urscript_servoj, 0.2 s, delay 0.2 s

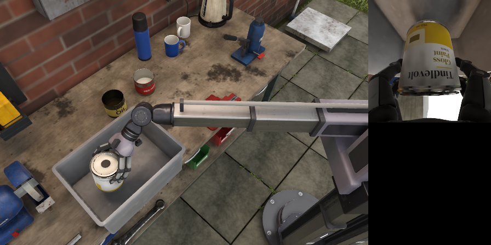R joints -87 192 230 40 -58 -147, -34 1041 179, -51 56 -65, -74 -67 0, 98, tips 19 -58 148, 18 56 147, -18 53 147, -18 -55 147. Torso joints 870. Camera -460 781 1110, 56 -2 -83, -2 -100 1
servoj([-1.5242, 0.192, 0.230, 0.6898, -1.0036, -2.5676])
rq_move(58)
set_thumb([0.019, -0.058, 0.148])
set_index([0.018, 0.056, 0.147])
set_middle([-0.018, 0.053, 0.147])
set_ring([-0.018, -0.055, 0.147])
set_torso([0.870])

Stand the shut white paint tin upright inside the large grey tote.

servoj([-1.5244, 0.192, 0.230, 0.6908, -1.0030, -2.5666])
rq_move(88)
set_thumb([0.017, -0.033, 0.148])
set_index([0.020, 0.014, 0.143])
set_middle([-0.016, 0.016, 0.143])
set_ring([-0.016, -0.015, 0.143])
set_torso([0.823])
